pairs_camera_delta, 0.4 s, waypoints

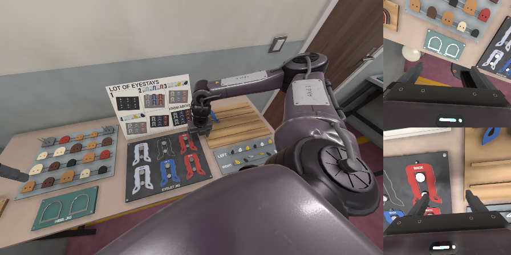R 39 50 685, 0 60 80, 97 -20 16, 84. L -512 161 329, 0 60 80, 85 -42 31, 110. Base. Head -31 53. Camera 634, 0 -60 -80

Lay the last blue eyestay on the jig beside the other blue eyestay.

R: position x=+92 y=-35 z=+26 rotation rx=-0.1 ry=+0.2 rz=-0.1 | L: position x=+1 y=-1 z=+0 rotation rx=+0.0 ry=-0.1 rz=+0.1 | base forward=+0 left=+0 turn_left=+0.0
